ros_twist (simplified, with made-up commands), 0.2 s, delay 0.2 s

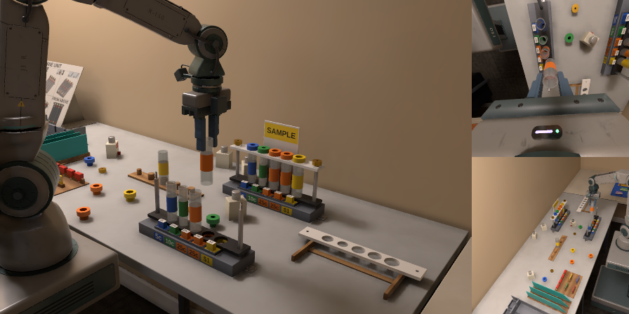R 394 -179 263, 0 1 -100, 100 -4 0, 29. Base. Camera -361 -819 582, 76 56 -33, 60 -80 2

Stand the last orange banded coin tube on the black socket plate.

twist: {linear: {x: -0.004, y: -0.007, z: -0.240}, angular: {x: 0.00, y: 0.00, z: 0.00}}
gripper: {position: 0.024}
cmd_vel: {linear: {x: 0.000, y: 0.000}, angular: {z: 0.00}}
